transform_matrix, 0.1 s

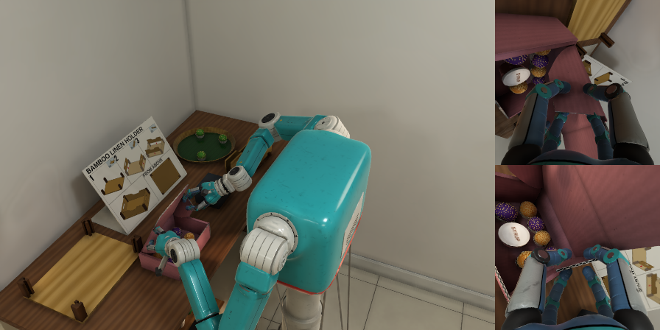R 466 -24 157, 75 45 -48, 53 -84 5, 26, tips 0 -20 123, 20 0 123, 0 19 123, -20 0 124. L 457 174 160, 79 -39 -47, 46 89 5, 26, tips 0 20 123, 22 0 124, 0 -19 123, -17 0 122. Base. Camera -300 986 1261, 37 -71 -60, -89 -45 -2
right matrix: 0.383 0.533 0.755 0.466 0.297 -0.845 0.445 -0.024 0.875 0.054 -0.481 0.157; gripper: 0.026; thumb: 0.000 -0.020 0.123; index: 0.020 0.000 0.123; middle: 0.000 0.019 0.123; ring: -0.020 0.000 0.124
left matrix: -0.399 0.461 0.793 0.457 0.255 0.886 -0.387 0.174 -0.881 0.048 -0.471 0.160; gripper: 0.026; thumb: 0.000 0.020 0.123; index: 0.022 0.000 0.124; middle: 0.000 -0.019 0.123; ring: -0.017 0.000 0.122
base: 0.000 0.000 0.000

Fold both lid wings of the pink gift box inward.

right matrix: 0.274 0.522 0.808 0.456 0.293 -0.845 0.447 -0.025 0.916 0.114 -0.384 0.144; index: 0.012 0.000 0.120; middle: 0.000 0.020 0.123; ring: -0.018 0.000 0.123
left matrix: -0.287 0.434 0.854 0.449 0.262 0.893 -0.366 0.180 -0.922 0.118 -0.370 0.148; thumb: 0.000 0.020 0.124; index: 0.017 0.000 0.122; middle: 0.000 -0.020 0.123; ring: -0.014 0.000 0.120
